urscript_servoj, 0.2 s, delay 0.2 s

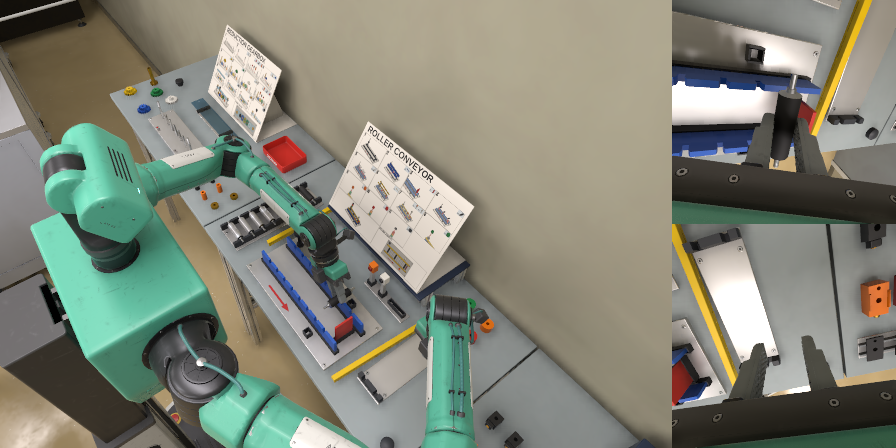R joints 82 68 -92 111 84 -83 -132, 517 -379 178, -1 -1 -100, -8 -100 1, 36. L joints 67 20 -88 107 69 -68 88, 466 -86 126, 0 -39 -92, 1 -92 39, 21. Torso joints 769. Base. Camera 79 -618 1217, 37 52 -77, 80 -60 -1
servoj([1.4305, 1.1873, -1.6102, 1.9389, 1.4599, -1.4449, -2.2986]) # right
rq_move(172) # right
servoj([1.1781, 0.3449, -1.5359, 1.8742, 1.2083, -1.1812, 1.5285]) # left
rq_move(207) # left
set_torso([0.769])
set_base([0.000, 0.000, 0.0000])

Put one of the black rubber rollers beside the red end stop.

servoj([1.4305, 1.1864, -1.6103, 1.9388, 1.4598, -1.4454, -2.2978]) # right
servoj([1.1427, 0.3060, -1.5626, 1.8947, 1.1347, -1.1613, 1.5543]) # left
rq_move(255) # left
set_base([0.000, 0.000, 0.0002])
